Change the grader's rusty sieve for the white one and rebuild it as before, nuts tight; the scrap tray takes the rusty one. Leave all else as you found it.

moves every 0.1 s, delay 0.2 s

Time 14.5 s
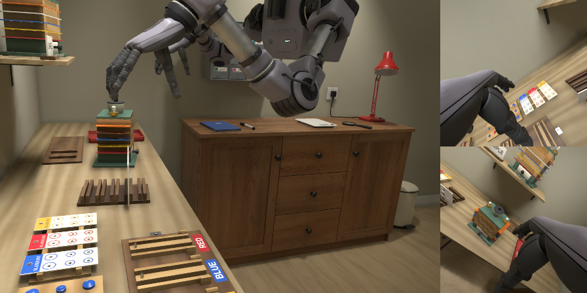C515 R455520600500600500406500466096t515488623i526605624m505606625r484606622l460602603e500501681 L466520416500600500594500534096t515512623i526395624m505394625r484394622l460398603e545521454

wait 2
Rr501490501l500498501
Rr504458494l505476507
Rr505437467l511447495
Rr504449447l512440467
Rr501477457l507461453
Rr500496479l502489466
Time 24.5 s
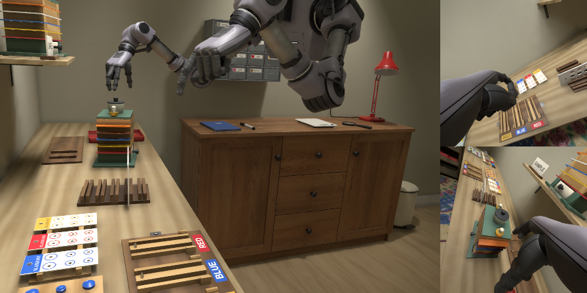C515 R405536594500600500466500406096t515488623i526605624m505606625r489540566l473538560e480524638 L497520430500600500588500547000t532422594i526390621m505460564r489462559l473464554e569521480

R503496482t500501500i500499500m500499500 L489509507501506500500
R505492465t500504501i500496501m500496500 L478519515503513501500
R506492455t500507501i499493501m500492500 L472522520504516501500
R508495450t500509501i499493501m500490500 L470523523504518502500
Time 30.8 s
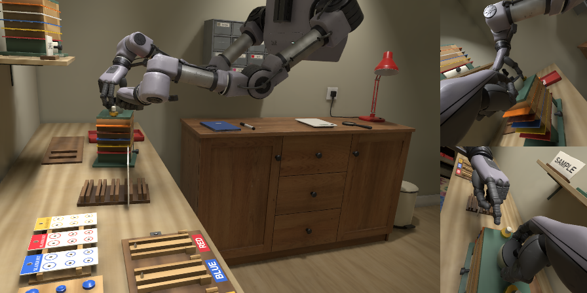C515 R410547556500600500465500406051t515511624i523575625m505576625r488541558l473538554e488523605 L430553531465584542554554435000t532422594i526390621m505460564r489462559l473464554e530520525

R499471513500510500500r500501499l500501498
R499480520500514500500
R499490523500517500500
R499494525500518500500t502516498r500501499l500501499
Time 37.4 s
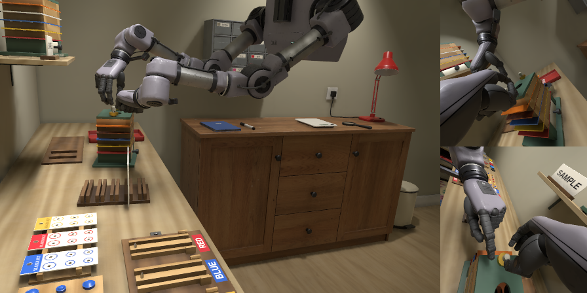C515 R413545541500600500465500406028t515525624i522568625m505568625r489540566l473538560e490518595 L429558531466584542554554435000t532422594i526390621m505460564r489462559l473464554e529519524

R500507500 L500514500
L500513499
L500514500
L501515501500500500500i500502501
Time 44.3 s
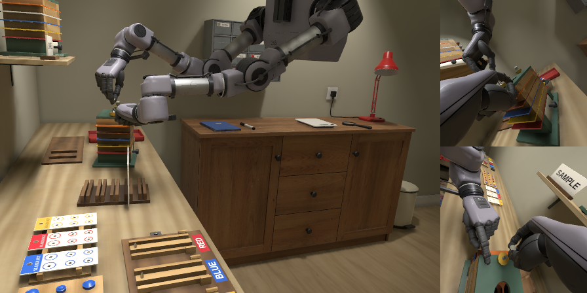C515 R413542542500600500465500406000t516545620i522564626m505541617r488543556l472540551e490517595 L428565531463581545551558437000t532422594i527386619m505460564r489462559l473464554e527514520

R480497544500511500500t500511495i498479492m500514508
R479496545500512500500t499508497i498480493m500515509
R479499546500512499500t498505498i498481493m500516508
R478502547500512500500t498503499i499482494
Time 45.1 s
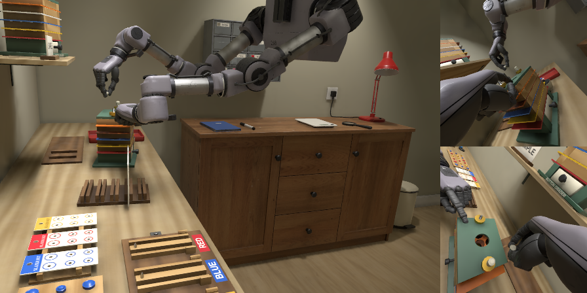C515 R397543576500600500437500422000t516545621i522565627m505543619r488543556l472540550e482524618 L428565531463581545551558437000t532422594i527386619m505460564r489462559l473464554e527514520

R490545524500506500500i499488496m500499499
R493547519500505500500
R494549516500505501500t500506498i499489497
R494550516500505501500 Li497532508
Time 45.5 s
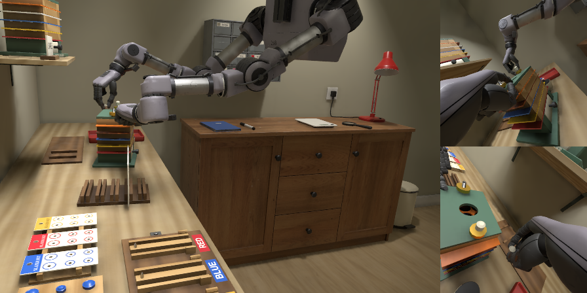C515 R391562589501600500428501430000t516540623i522563626m505548622r488543556l472540550e484527626 L428565531463581545551558437000t532422594i527386619m505460564r489462559l473464554e527514520

R494550516500504500500
R495548515500504500500
R497546511500503501500
R499540507500502501500
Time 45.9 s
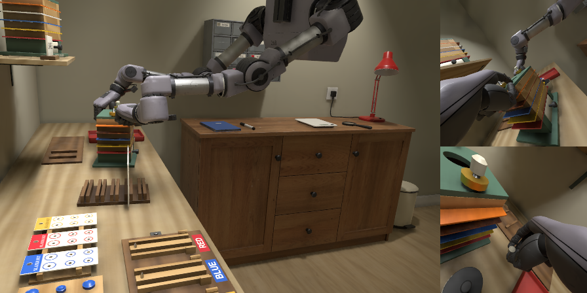C515 R388581595501600500424501435001t516540623i522563626m505548622r488543556l472540550e483527628 L428565531463581545551558437000t532422594i527385620m505460564r489462559l473464554e527514520

R500527502 Li497533507
R501517500t500505498i499492497
R502509499t500502499i500497499 Li497534507
Rt500499500i500501500 Li497534507
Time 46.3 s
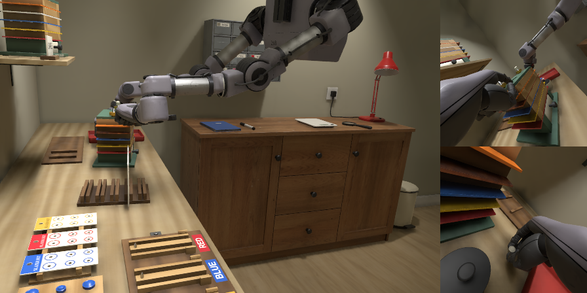C515 R387595598500600499423500437001t516540623i522563626m505548622r488543556l472540550e481524626 L428565531463581545551559437000t532422594i527385620m505460564r489462559l473464554e527514520

Li497535507
Ri500502500m500502500
Rt500499500m500503501
Rt500497500i500505500m500506501
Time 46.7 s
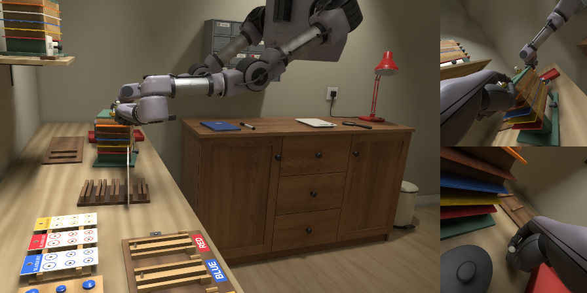C515 R387596598500600499423500437002t517538623i522563626m505547621r488543556l472540550e481524626 L428565531463581545551559437000t532422594i527386620m505460564r489462559l473464554e527514520

Rt499491500i501508500m500515503r500499503l500499503
Rt499489501i501510500m500523504r500499505l500499504
Rm500524504r500499505l500499505
Rt499495501m500512502r500499506l500499505
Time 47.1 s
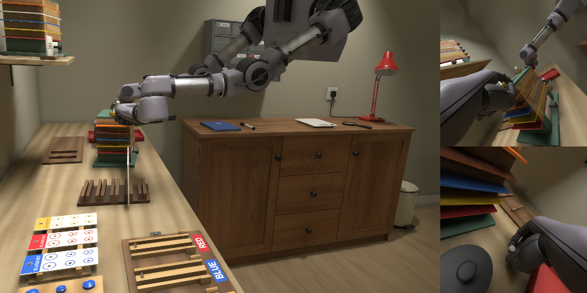C515 R387596598500600499423500437014t516533623i522568626m505555622r488542557l472539552e481524626 L428565531463581545551559437000t532422594i527386620m505460564r489462559l473464554e527514520

Rm500500501r500499505l500499504
Ri500502500r500499504l500499504
Ri500498500m500499500
Ri500499500m500499500r500499501
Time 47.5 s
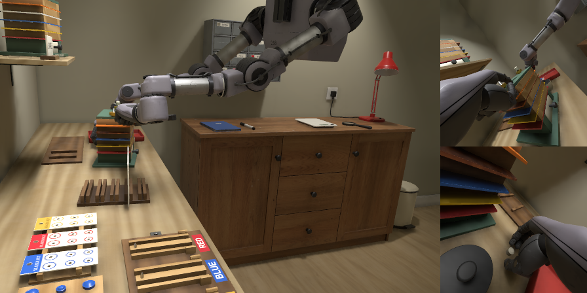C515 R387596598500600499423500437031t515526624i523573625m505571625r489541564l473538558e481524626 L428565531463581545551559437000t532422594i527386620m505460564r489462559l473464554e527514520

Rt500505499i500497499m500498499l500500499
Rt501510498i500496499m500495499r500500497l500500497
R502499500t501513497i500494499m500495498
R502484499t501509498m500496499r500500497l500500498
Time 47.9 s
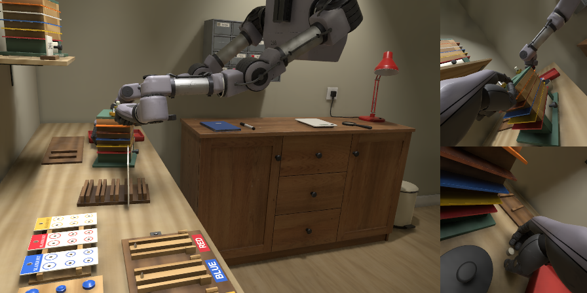C515 R387596598500600500423500437025t515530624i523570625m505568625r489540565l473538558e481524626 L428565531463581545551559437000t532422594i527386620m505460564r489462559l473464554e527514520

R503467498500499500500t499491502i500500501m500502501r500500503l500500503
R508458494501496500500l500500503
R510458490500494500500
R508477493500496499500
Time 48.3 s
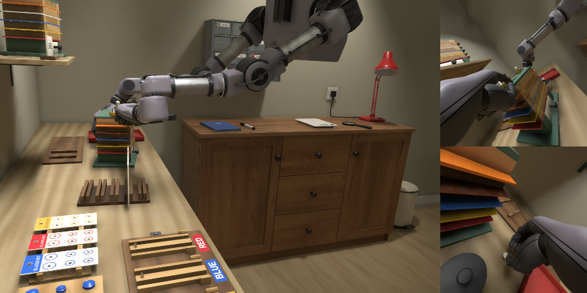C515 R388582596499600500425500434025t515528624i522568625m505567625r489540566l473538559e484528629 L428565531463581545551559437000t532422594i527386620m505460564r489462559l473464554e527514520

R504494499
hold
R502501500 L502501500500500500500
hold
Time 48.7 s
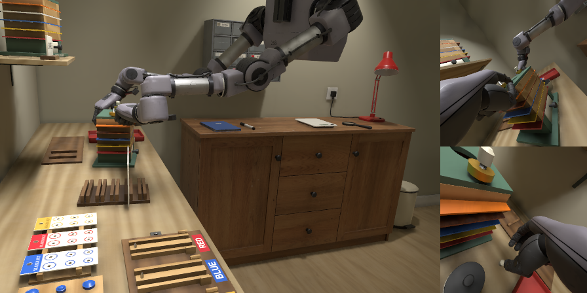C515 R390578595500600500427500432028t515526624i522568625m505568625r489540566l473538560e485529629 L428565531463581545551559437000t532422594i527386620m505460564r489462559l473464554e527514520

Li497530504
Li497529503
Li497527502
R502499499
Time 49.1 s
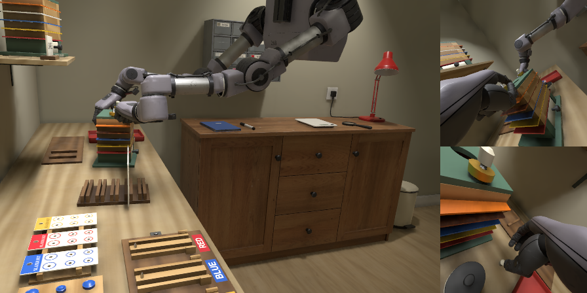C515 R390578595500600500427500432028t515526624i522568625m505568625r489540566l473538560e485529629 L428563532461579547550561438000t532422594i526397624m505460564r489462559l473464554e527514520

R505485495500497500500 Li498524502
R509469490500494500500 Li498523502
R513457485500492500500 Li498520503
R516454482500490499500 Li498519503
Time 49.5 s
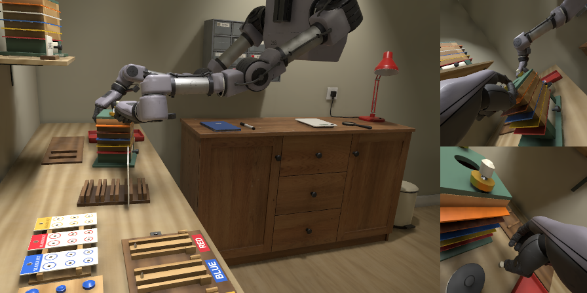C515 R391571593500600500430500429028t515526624i522568625m505568625r489540566l473538560e485529629 L428563532461579547550561438000t532422594i526397623m505460564r489462559l473464554e527514520

R518454479500488499500 Li498518503
R520457477500486499500
R524461473500484500500 Li498518503
R525468471500483499500 Li498517503
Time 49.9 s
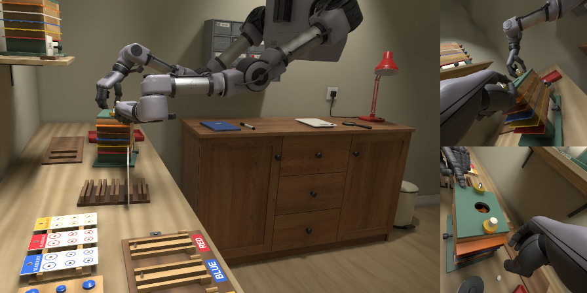C515 R398551584500600501443500418028t515526624i522568625m505568625r489540566l473538560e484527625 L428563532462579547550561438000t532422594i526396623m505460564r489462559l473464554e527514520

R523479474499484499500
R518490478499487499500 Li499516503
R512499488500492499500 Li499515503
Li499514503
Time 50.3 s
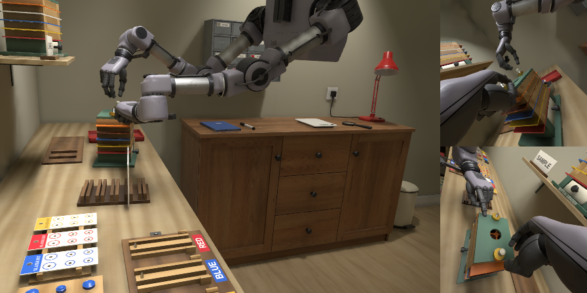C515 R407541573499600500463500407028t515526624i522568625m505568625r489540566l473538560e484525618 L428564532462580547550561438000t532422594i526395623m505460564r489462559l473464554e527514520

Li499513503
Li499512503
hold
Li499511503
L502506500
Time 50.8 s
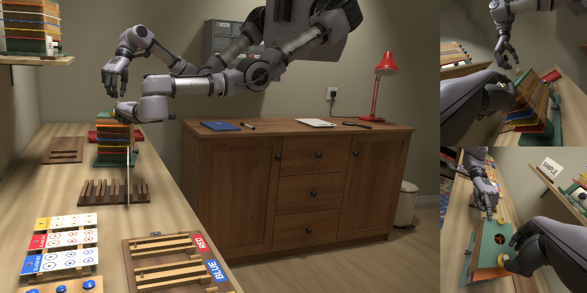C515 R408541572500600500465500406028t515526624i522568625m505568625r489540566l473538560e484525617 L428564531462580547550560438000t532422594i526392622m505460564r489462559l473464554e527514520

R500500500 Li499511503
Li499511503
Li499510502
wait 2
R501511501
R501520502
R502520502
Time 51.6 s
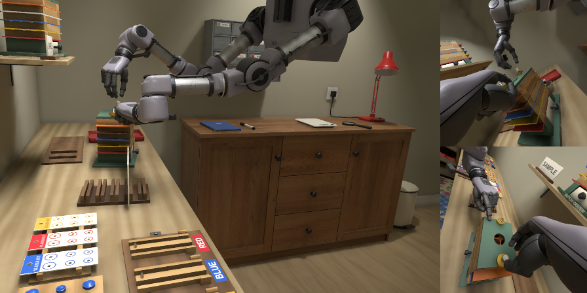C515 R408542572500600500465500406028t515526624i522568625m505568625r489540566l473538560e484525617 L428564531462580546551560438000t532422594i526392621m505460564r489462559l473464554e527514520

R501515501
R500508500
hold
hold
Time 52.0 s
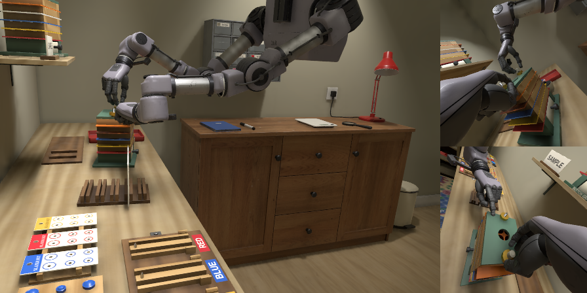C515 R408549572500600500465500406028t515526624i522568625m505568625r489540566l473538560e486527618 L428564531462580546551560438000t532422594i526391621m505460564r489462559l473464554e527514520

Rt500503500i500498500m500499500 Li499510503
Rt500506500i500495500m500495500
hold
Rt500505500i499495500m500495500 Li499509504
Rt500505500i499495500m500495500
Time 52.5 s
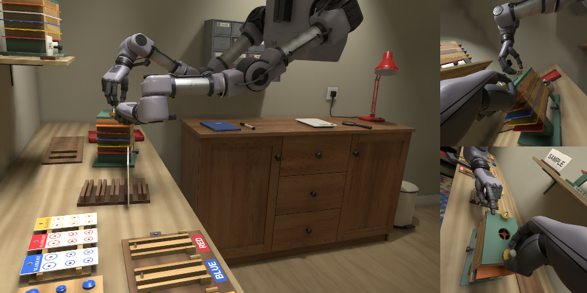C515 R408549572500600500465500406021t515529625i522565625m505565625r489540566l473538560e486527618 L428564531462580546551560438000t532422594i526391621m505460564r489462559l473464554e527514520

Rt500505500i499495500m500495500 Li499509503
R501501501t500500499i499494500m500495500 Li499508503
Rt500499500i499494500m500495500
Ri499494500m500499500
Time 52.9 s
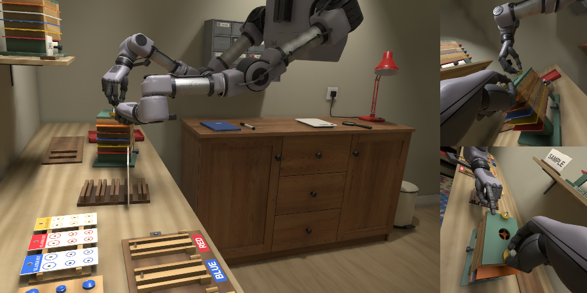C515 R408549572500600500465500406011t515533625i521559626m505559625r489540566l473538560e486527618 L428564531462580546551560438000t532422594i526390622m505460564r489462559l473464554e527514520

Rt502518494i499492496m500493496r500500499l500500499 Li499510503
Rt504535485i499484492m500486492r500500497l500500497
Rt505539480i499481490m500482490
Rt504531486i499485493m500486492r500500497 Li499509502
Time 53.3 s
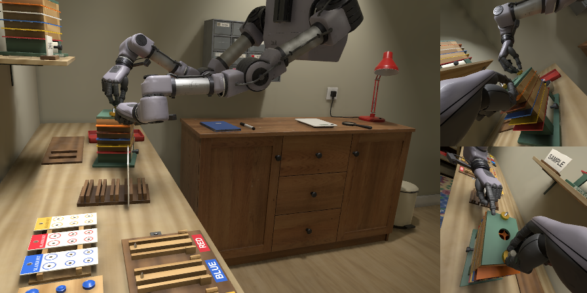C515 R408549572500600500465500406005t515536624i521555625m505557625r489540565l473538558e486527618 L428564531462580546551560438000t532422594i526390622m505460564r489462559l473464554e527514520

Rm500485492r500500497l500500498
Rt506531485i499485493l500500498 Li499507502
Rr500500497l500500498 Li499508502
Rt506533484i499484492m500484491l500500498
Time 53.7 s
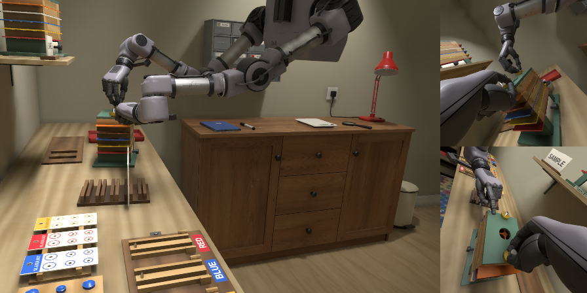C515 R408549572500600500465500406005t513536624i521555625m505557625r489540562l473538556e486527619 L428564531462580546551560438000t532422594i526390621m505460564r489462559l473464554e527514520

Rt507533483r500501497l500501498
Rt507534483i499483492m500483491r500501497l500501498
R500499500t507535482l500501498 Li499509503
Rt507535481i499482491m500483490r500501498
Rt507536481m500482490l500501499
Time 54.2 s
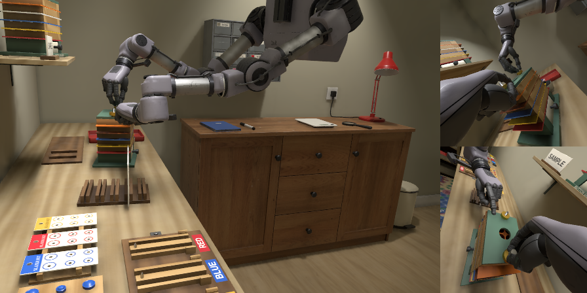C515 R408549572500600500465500406004t514537624i521555625m505556625r488541557l473539552e486527619 L428564531462580546551560438000t532422594i526390621m505460564r489462559l473464554e527514520

Rt507537480i498481491m500482489r500502499l500501499
Rt507537479m500481489
Rt507538478i498480490
R500497499t507539478
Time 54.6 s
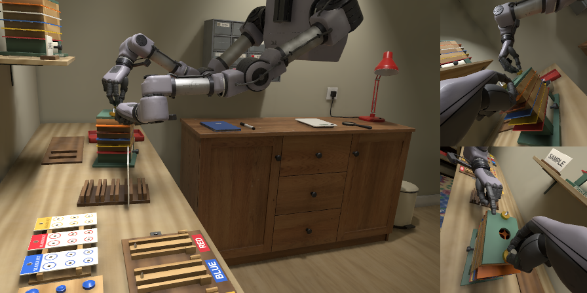C515 R408549572500600500465500406004t514537624i521555625m505556624r488543556l472540551e486527619 L428564531462580546551560438000t532422594i526390621m505460564r489462559l473464554e527514520

R500493499t507539477i498479489m500480488
R499490499t508540476i498478489
R499487500m500479487
R500489500
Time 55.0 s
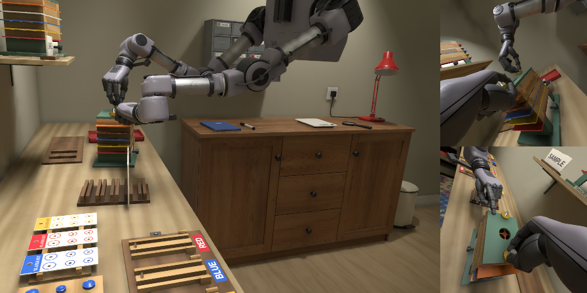C515 R408548572500600500465500406004t514537623i521555625m505557625r488543556l472540551e486527618 L428564531462580546551560438000t532422594i526390621m505460564r489462559l473464554e527514520

R501489501 Li499508503
R501491500
R501496500t505538477i498476488
hold
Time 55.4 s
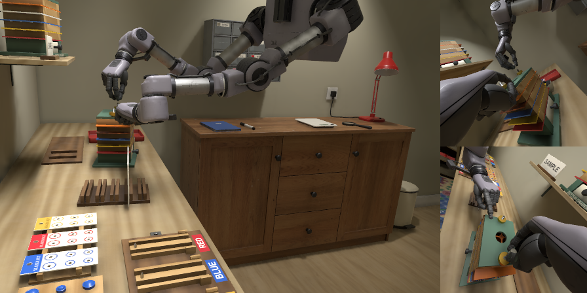C515 R408542572500600500465500406003t516538623i521556625m505556624r488543556l472540551e484525618 L428564531462580546551560438000t532422594i526390621m505460564r489462559l473464554e527514520

R500500501
hold
R499502509500504500500t503533483i498481491m500484491 L501496501
R496504523500510500500t501525488i499485493m500487493 L502483500i499509503
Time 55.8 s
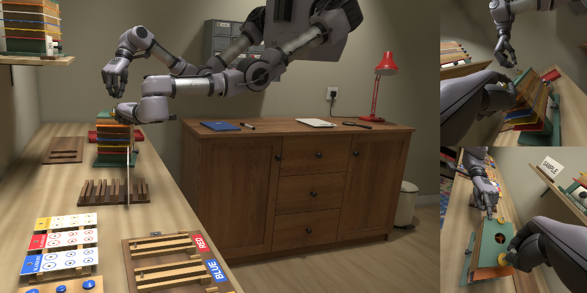C515 R408541572500600500465500406003t517538623i521556625m505556624r488543556l472540551e484525618 L428564531462580546551560438000t532422594i526390621m505460564r489462559l473464554e527514520

R493509536500514499500t500520492i499488495m500490495 L504474496499498499500
R491512541500516500500t500517494i499490496m500491496 L506473489498495499500i500496499
R492519541500517500500t500515495i499491497m500492497 L511484480497491498500i501493498
R493528538500516500500t500514495m500493496 L518499472497486497500i501493497
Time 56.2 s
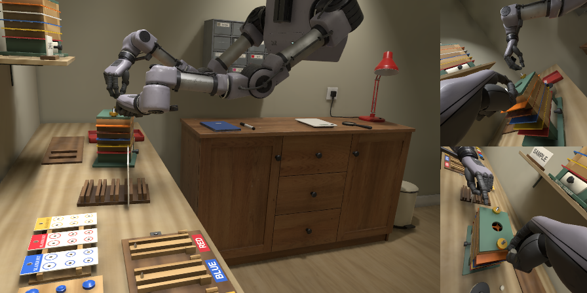C515 R405545586500600500448500415005t515537624i521556625m505557625r488543556l472540551e486530629 L430555528461582543554558439000t532422594i526397624m505460564r489462559l473464554e532521524

R494536534500514500500t500513496m500493497 L523507467496483498500
R495542529500511500500t501512496i499492497 L527506465496482499500i500498499
R496546523501509501500t501512496 L531502467496482499500
R497548516501507501500t501512496i500494497 L534498470497483500500
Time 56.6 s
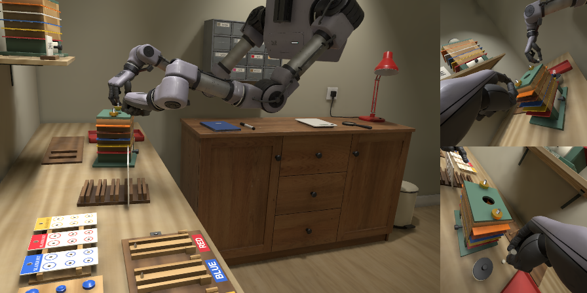C515 R403560601501600500431500427006t514536624i521556625m505557625r488543556l472540551e492535642 L439556514455585529569553450000t532422594i526390621m505460564r489462559l473464554e544533526

R497550513500505500500 L537494472497483501500
R497550512500505500500i500494498 L540490474497482501500
R498546510500504501500 L541488476497482502500
R499542506500503501500t501511496 L544488476497483502500
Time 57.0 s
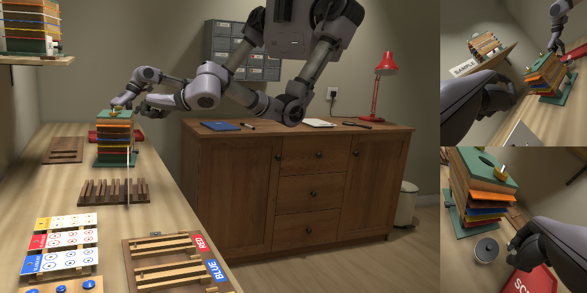C515 R402584608501600500424501435006t514536624i521556625m505557625r488543556l472540551e496538644 L456552499448585510580552471000t532422594i526390621m505460564r489462559l473464554e561544529

R501534502 L545491477497484500500
R501521500 L545495476497485499500
R500511500 L544500474497485497500
L542507472496485495500
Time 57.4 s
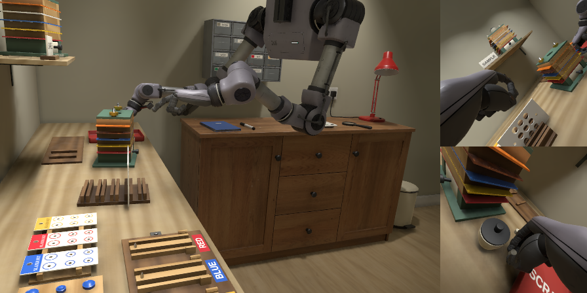C515 R402596610500600500423500436006t514536624i521556625m505557625r488543556l472540551e497538643 L476549487448585493585551488000t532422594i526390621m505460564r489462559l473464554e580549530

L540511470496486494500
L540514469496487493500
L538513468495487493500
L538511468494487493500
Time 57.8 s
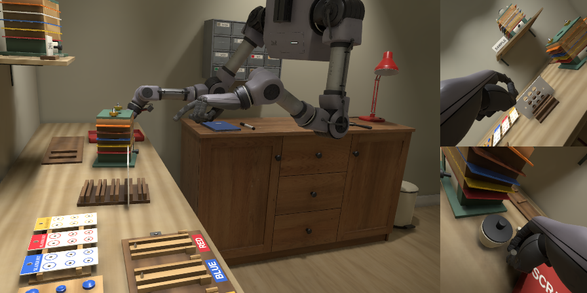C515 R402596610500600500423500436006t514535624i521555625m505557625r488543556l472540551e497538642 L492553475457588480590544502000t532422594i526390621m505460564r489462559l473464554e597550525

L540507469493487493500
L541503469492488494500
L539499472491489495500
L534495476491491496500
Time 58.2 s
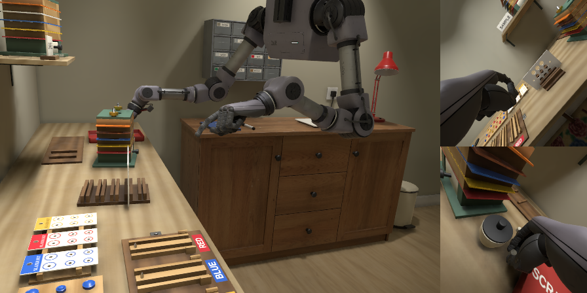C515 R402596610500600500423500436006t514535624i521555625m505557625r488543556l472540551e497538642 L509556461470589465592537515000t532422594i526390621m505460564r489462559l473464554e614546517

Rt501506498i500498499m500497498 L523495484493494498500
R499500500t500501500i500499500m500499500 L510498492
Rt500499500i500501500m500501500
Ri500501500
